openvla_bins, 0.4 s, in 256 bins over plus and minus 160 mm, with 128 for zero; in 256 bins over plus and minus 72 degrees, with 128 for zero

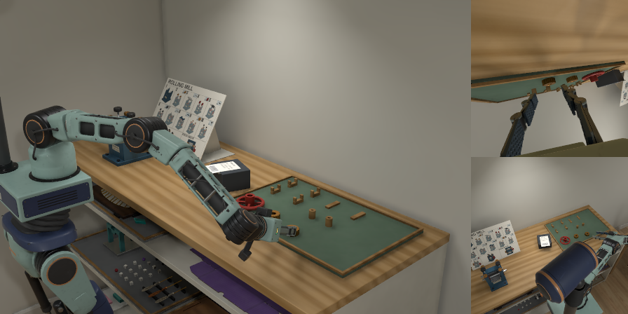R 128 202 1579, 42 13 90, -89 -17 43, 61. Base. Camera 830, -1 -93 -36

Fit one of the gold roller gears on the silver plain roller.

131 128 134 128 129 128 113 128 128 128
